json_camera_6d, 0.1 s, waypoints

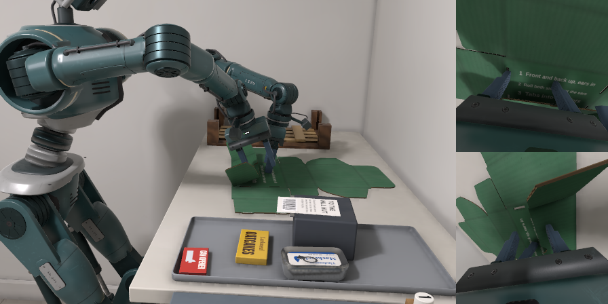R 86 35 1187, 36 87 35, -93 32 17, 56. L 118 34 1303, -18 94 29, -7 28 -96, 84. Base. Camera 410, 2 -96 -28
{"right": {"position": [0.086, 0.035, 1.187], "rotation": [-0.038, 0.384, -0.923, -0.931, 0.321, 0.172], "gripper": 0.056}, "left": {"position": [0.118, 0.034, 1.303], "rotation": [0.981, 0.196, -0.013, -0.068, 0.278, -0.958], "gripper": 0.084}, "base": [0.000, 0.000, 0.000]}

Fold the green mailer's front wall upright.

{"right": {"position": [0.090, 0.045, 1.184], "rotation": [-0.052, 0.469, -0.882, -0.930, 0.298, 0.213], "gripper": 0.056}, "left": {"position": [0.118, 0.047, 1.308], "rotation": [0.978, 0.209, -0.014, -0.073, 0.278, -0.958], "gripper": 0.085}, "base": [0.000, 0.000, -0.001]}
